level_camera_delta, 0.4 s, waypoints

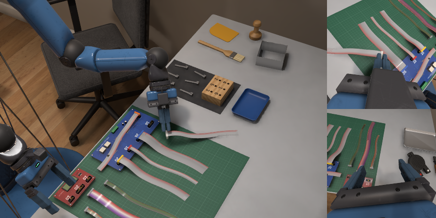R -310 1009 613, 63 71 -32, -26 -20 -94, 94. L -31 1084 903, 10 74 -66, -99 0 -16, 5. Camera 1946, -3 74 67, 100 4 0

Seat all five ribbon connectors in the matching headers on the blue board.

R500500500 L492532536495518499495
